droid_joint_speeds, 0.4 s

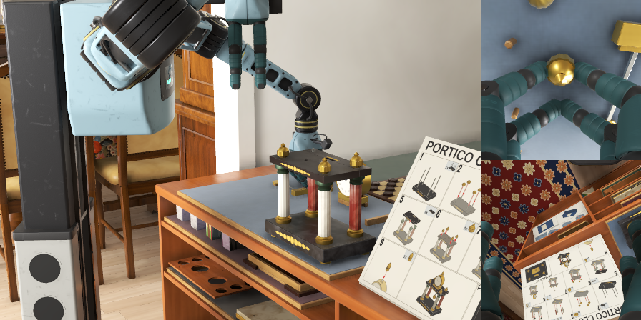R joints 128 73 -85 136 129 -109 -19, 268 -230 424, 0 0 -100, 0 100 0, 112, tips 19 -66 131, 19 66 131, -19 66 131, -19 -66 131. L joints 68 74 -104 69 -82 55 -151, 409 553 27, 0 0 -100, -81 -59 0, 17, tips 19 16 129, 19 -16 130, -19 -5 126, -19 5 126. Torso joints 753. Base. Camera 276 -1463 603, -2 97 -25, 100 1 -2

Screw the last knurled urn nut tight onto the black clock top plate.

[0.00, 0.00, 0.00, 0.00, 0.00, 0.00, 0.00, 0.00, 0.000, 0.000, 0.000, 0.000, 0.000, 0.000, 0.000, 0.000, 0.000, 0.000, 0.000, 0.000, 0.20, 0.25, 0.08, 0.39, -0.19, 0.25, 0.46, 0.98, 0.000, 0.005, 0.006, 0.000, -0.006, 0.008, 0.000, -0.004, 0.008, 0.000, 0.006, 0.008, 0.000, 0.000, 0.000, 0.000]
